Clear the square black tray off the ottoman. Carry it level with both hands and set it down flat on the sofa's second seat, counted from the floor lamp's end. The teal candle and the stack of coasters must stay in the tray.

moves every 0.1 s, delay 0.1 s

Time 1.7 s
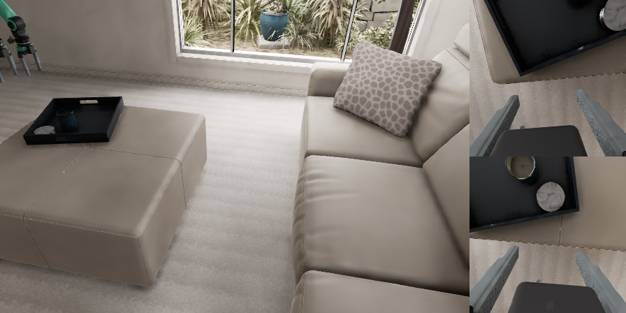C538 R232665607500600500481500402080e191560594 L229679664500600500481500402080e198565674

hold
B500501505
B500504519
B499508538
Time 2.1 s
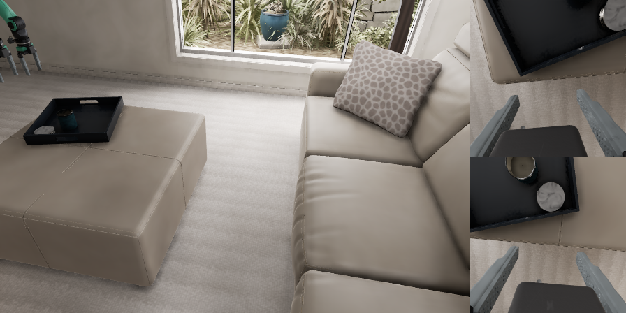C538 R232665608500600500482500402080e192560595 L228679664500600500482500402080e198565675

B498512555
B498514565
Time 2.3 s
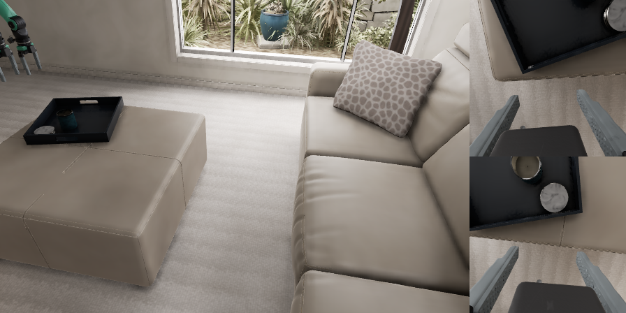C538 R234665614500600500488500401080e194560599 L227679670500600500488500401080e195565679

B498514568
B498512563
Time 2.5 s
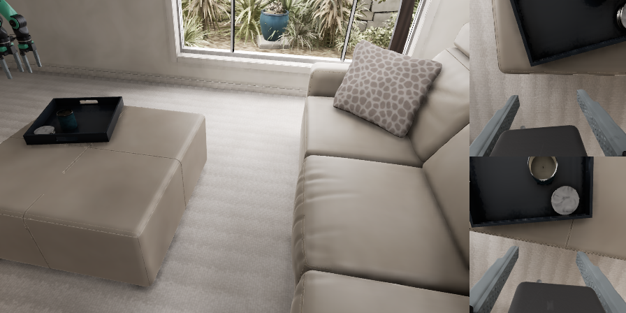C538 R235665620500600500494500400080e196560601 L224679676500600500494500400080e193565682

B499510551
B499507533
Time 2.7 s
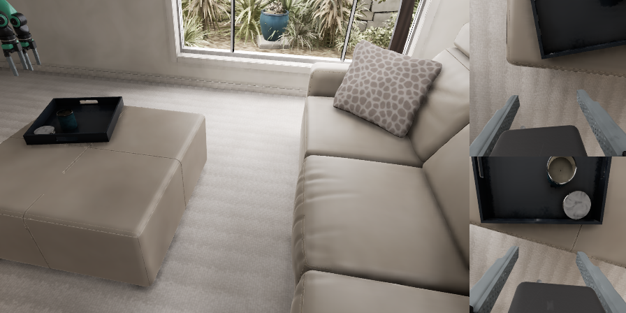C538 R236665629500600500504500400080e199560607 L220679684500600500504500400080e188565686

hold
hold
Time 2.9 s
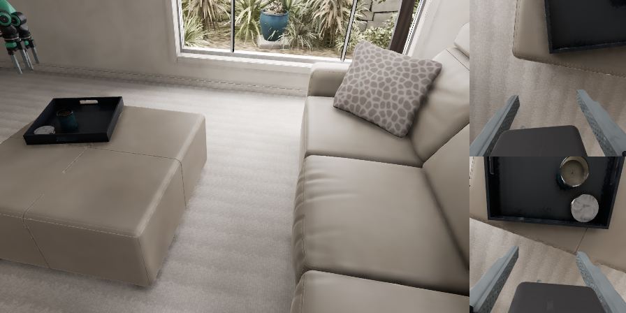C538 R236665635500600500510500400080e200560611 L217679689500600500510500400080e185565689

hold
hold
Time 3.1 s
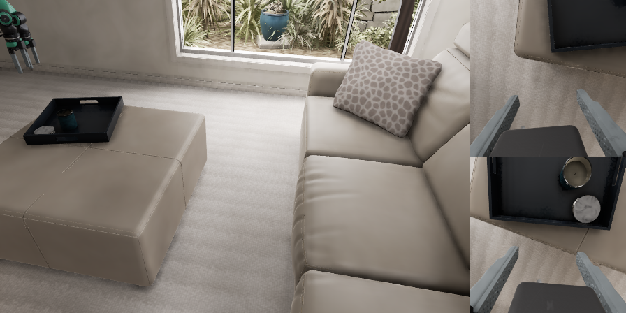C538 R236665635500600500510500400080e200560610 L217679688500600500510500400080e185565689

hold
hold
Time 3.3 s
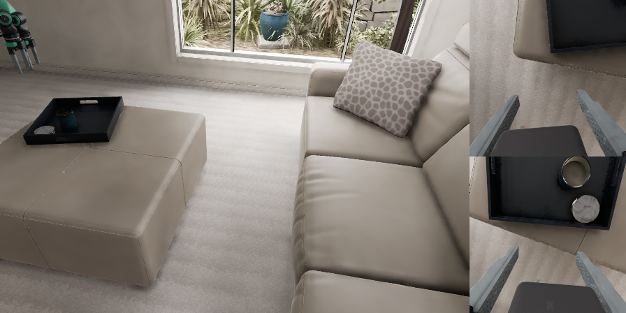C538 R236665635500600500509500400080e200560610 L217679688500600500509500400080e185565689

R510498500502500497497 L511497500500500496497
R521495501505500494489 L524493500500500492489
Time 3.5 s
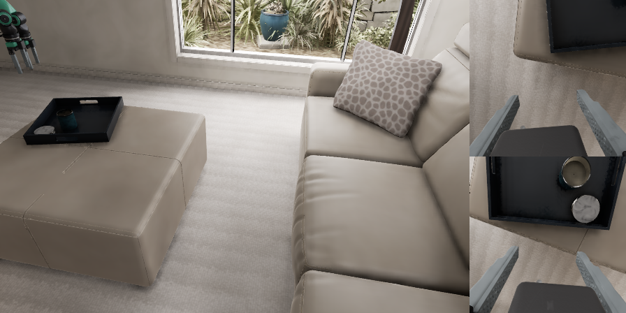C538 R236665635500600500509500400080e200560610 L217679688500600500509500400080e185565689

R537489497508501489500 L542486500501501487500
R548484492510501486493 L555478499501501483492
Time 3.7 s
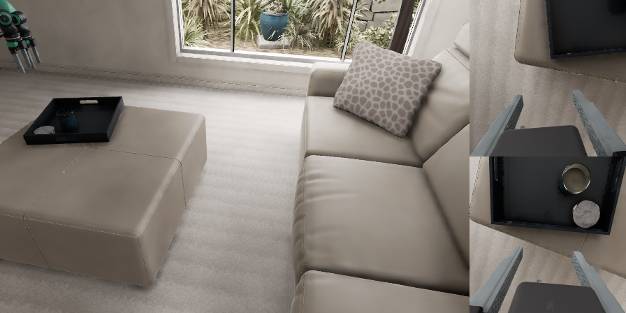C538 R240664635504600503509503400069e200561609 L221678688505600500509500400069e184565689

R555478484510501484500 L562470499502501481500
R557474478509501482491 L562465499501501480492
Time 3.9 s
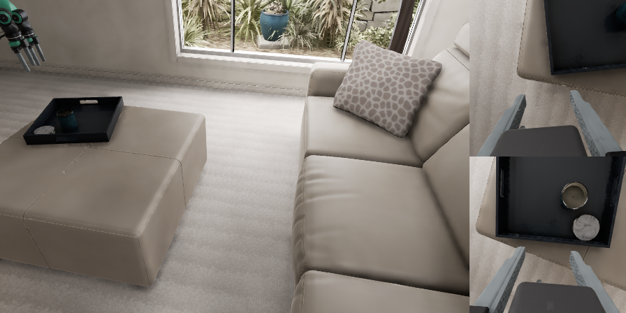C538 R248661634512599509509508401062e199562606 L231674688515599501508500400061e183566689

R554469471507501482500 L559460499502501481500
R550467465505501481493 L555456500502501481493
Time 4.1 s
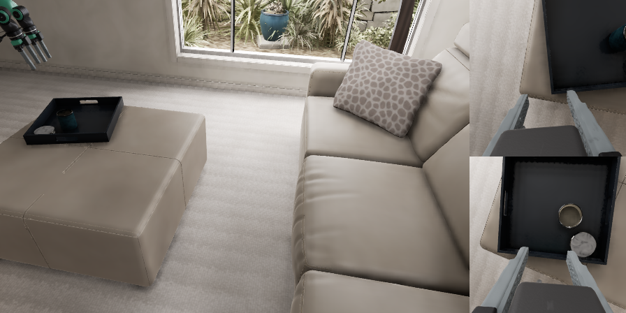C538 R258657630522597514510513401053e198563602 L241668688526597501508499400053e181566689

R545464460503501481500 L550453500502500482500
R541462457502502481494 L545451500501500483494
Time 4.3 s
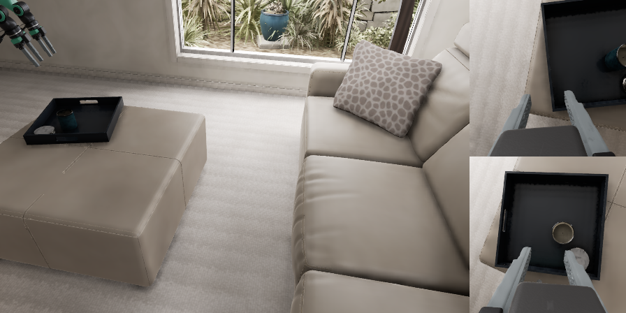C538 R266651624532593517511515402046e196564599 L250660688536593503507500400046e180567689

R536460455500502482500 L540449500501500483500
R532459452498502482500 L537447500502500484500
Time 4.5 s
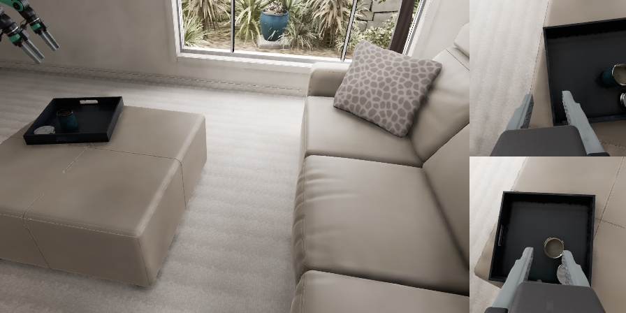C538 R274643615544588518511515402040e192566594 L260650688547588503507500400040e177567689

R526458451496502483500 L533445500502499484500
R522457449495502483500 L529444501502499485500
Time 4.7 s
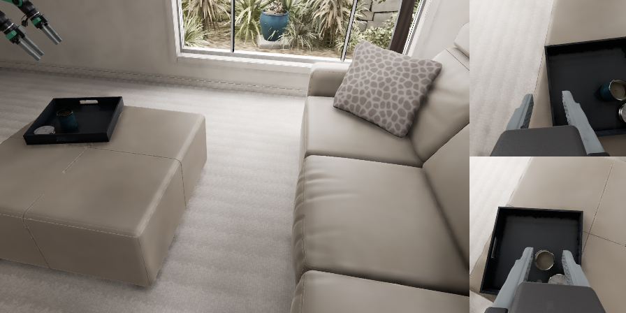C538 R278637609551585517512513402040e190566593 L264643688553585504507500400040e175567689

R517456449495502483500 L525443501501498485500
R513456449494502484500 L521444502501498485500
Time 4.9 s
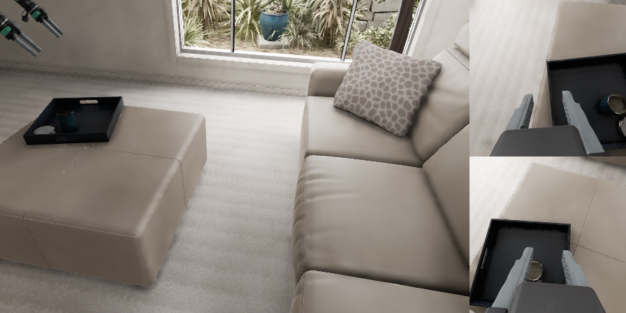C538 R282630601559580515512509401040e187567591 L269634688560580505508501400040e174568689

R508461456494503486500 L516452501501499487500
R504469466494503489500 L511462501501499490500
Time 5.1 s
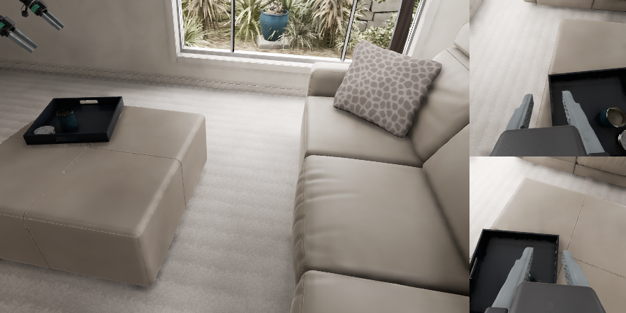C538 R284621590567573511511504401040e183568590 L273622689568573507510500400040e171568689

R502482480 L507477501
hold
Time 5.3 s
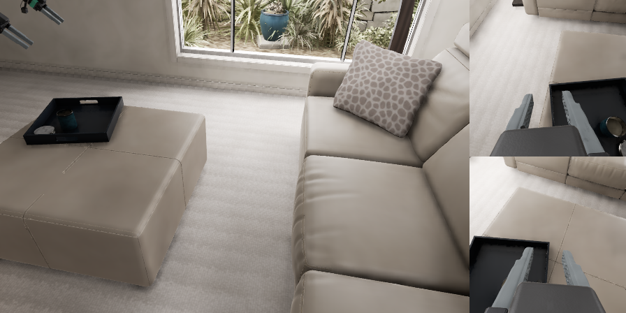C538 R285617587571570508510501401040e182568589 L274618689571570507510500400040e170568689

hold
hold
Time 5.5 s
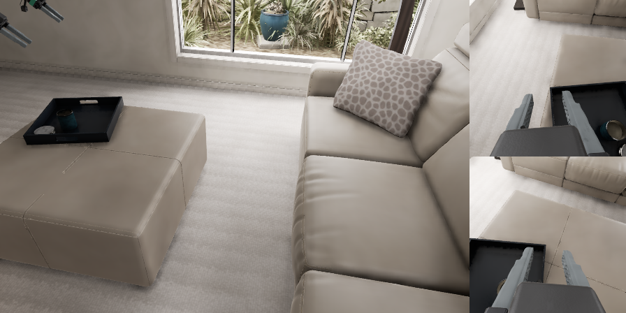C538 R285616585572569507510500400040e181568589 L275616689571570507510500401040e170568689

hold
L500501500
R500503500 L500503500
R500507500e500507500 L499507500e499507500
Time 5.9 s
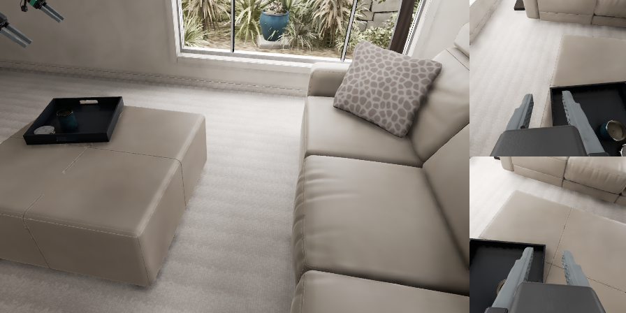C538 R285616585572569507510500400040e181568589 L275616689571570508510500401040e170568689

R500511500e500512500 L500511500e499512500
R500515500e500518500 L500516500e499518500
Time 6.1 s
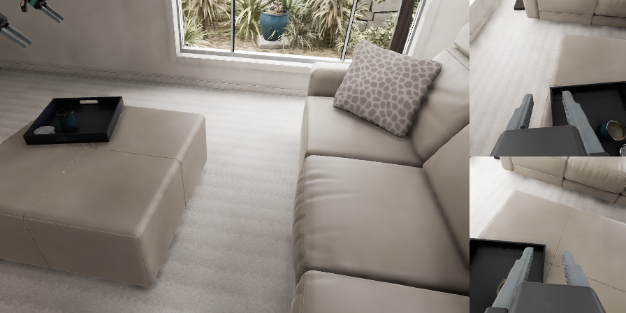C538 R285617585572569507510500400040e181568589 L275617689571570508510500401040e170568689

R500518500e499520500 L500519500e500520500
R500523500e500523500 L500523500e499523500
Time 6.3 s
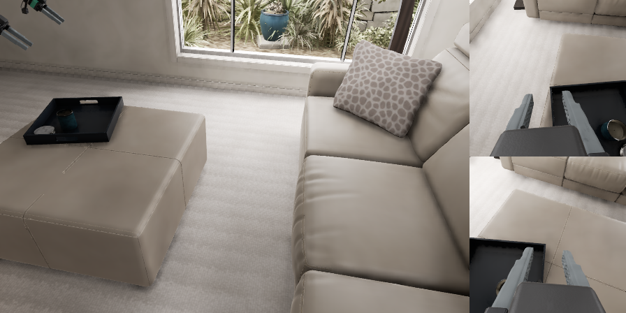C538 R285619585572569507510500400040e181571589 L275619689571570508510500401040e170571689

R500527500e500525500 L500527500e499525500
R500531500e500526500 L500530500e500526500
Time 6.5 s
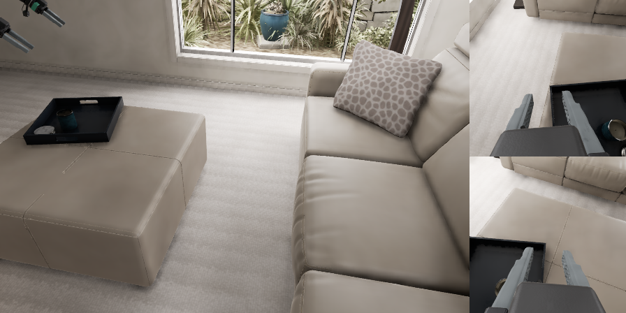C538 R285624585572569507510500400040e181577589 L275624689571570508510500401040e170577689

R500531500e500526500 L500531500e500526500
R500530500e500526500 L500529500e500526500
